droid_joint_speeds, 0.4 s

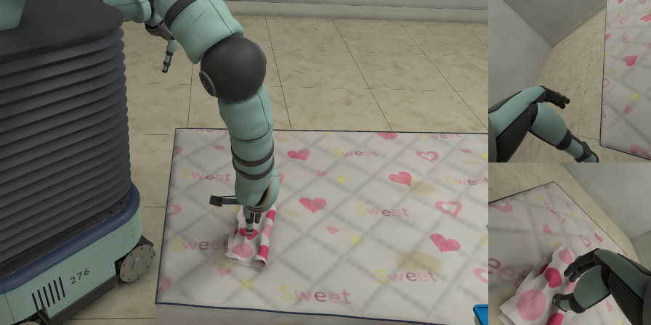R joints 14 62 -51 73 26 14 14, 307 -427 58, -6 -3 -100, 85 52 -7, 32, tips 13 17 104, 18 62 105, 3 61 105. L joints 38 8 -47 105 10 -103 89, 466 -20 252, 0 0 -100, -100 0 0, 81, tips 13 10 103, 18 -89 104, 3 -89 105. Torso joints 16. Camera -312 -911 812, 62 51 -60, 67 -74 5

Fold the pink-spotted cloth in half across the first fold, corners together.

[0.26, -0.10, -0.05, 0.03, 0.06, -0.27, 0.12, 0.60, 0.000, 0.000, 0.000, 0.000, 0.000, 0.000, 0.000, 0.000, 0.000, 0.00, 0.00, 0.00, 0.00, 0.00, 0.00, 0.00, 0.00, 0.000, 0.000, 0.000, 0.000, 0.000, 0.000, 0.000, 0.000, 0.000, 0.000]
